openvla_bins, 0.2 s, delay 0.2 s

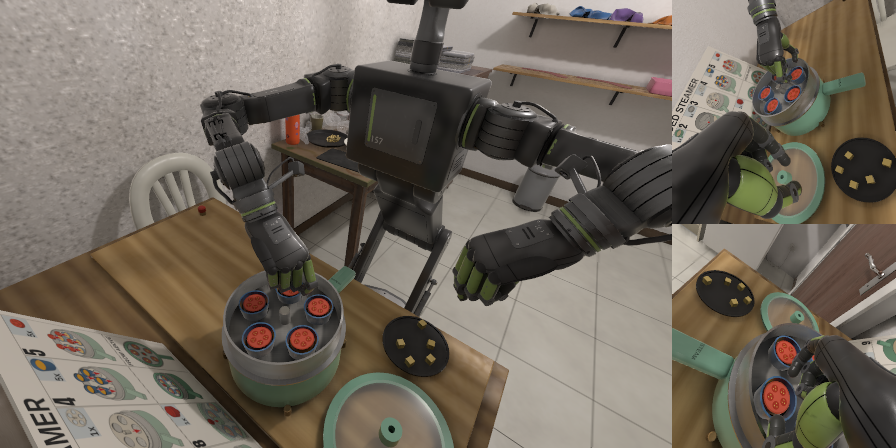R -84 108 555, -8 80 59, 71 46 -53, 29, tips 17 16 107, 16 76 108, 6 43 74, -10 40 66, -21 39 59. L 198 99 431, -8 81 58, 99 13 -4, 9, tips 15 -29 124, 15 -64 125, 6 -43 75, -10 -40 66, -21 -39 59. Base. Camera 1378, 8 -80 -59

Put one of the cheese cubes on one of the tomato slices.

114 102 138 127 138 136 73 128 128 128 128 128 128 128 128 128 128 128 128 128 128 128 114 144 155 129 117 122 24 128 128 128 128 128 128 128 128 128 128 128 128 128 128 128 128 128 128
